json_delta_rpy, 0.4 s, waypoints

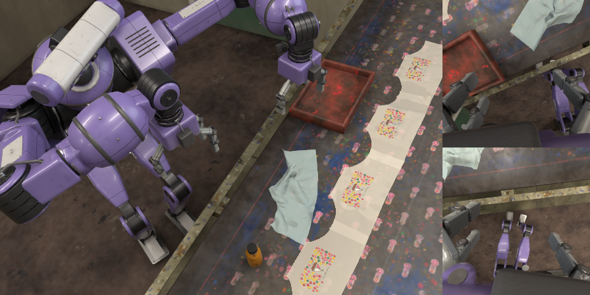R 482 78 263, 0 0 -100, 0 -100 0, 128. L 477 459 179, -3 -6 -100, 12 -99 6, 128. Camera 1105 -122 1086, -56 27 -78, 61 78 -17

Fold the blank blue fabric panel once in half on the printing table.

{"right": {"position": {"x": 0.0, "y": -0.2, "z": -0.1}, "rotation": {"roll": 0.0, "pitch": 0.1, "yaw": 0.0}}, "left": {"position": {"x": 35.7, "y": -33.3, "z": -14.6}, "rotation": {"roll": 3.9, "pitch": -0.2, "yaw": 11.4}}}
